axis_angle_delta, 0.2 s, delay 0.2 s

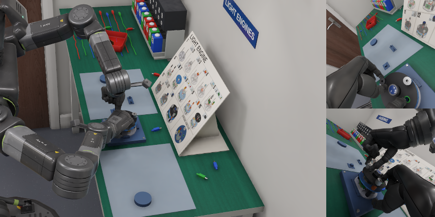R 465 -72 61, 36 40 -84, 56 63 54, 29, tips 15 17 124, 15 77 125, 7 44 75, -10 40 66, -21 39 60. L 461 10 85, 0 1 -100, -6 -100 -1, 6, tips 15 -31 125, 15 -61 126, 7 -44 74, -10 -40 66, -21 -39 60. Base. Camera 163 -1469 1246, 24 76 -60, 97 -25 8

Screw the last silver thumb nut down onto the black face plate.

right position: 0.0 0.0 -0.3; rotation: -0.57 0.82 -0.12 0.6; gripper: 2.6; thumb: 0.0 0.0 0.0; index: 0.1 -0.5 0.0; middle: -0.1 0.0 0.0; ring: 0.0 0.0 0.0; little: 0.0 0.0 0.0
left position: 0.0 0.0 0.0; rotation: 0.00 0.01 -1.00 16.0; gripper: 0.0; thumb: 0.1 -1.4 -0.5; index: 0.2 1.3 -0.5; middle: 0.0 0.0 -0.3; ring: 0.0 0.0 -0.3; little: 0.0 0.0 -0.3
base: 0.0 0.0 0.0
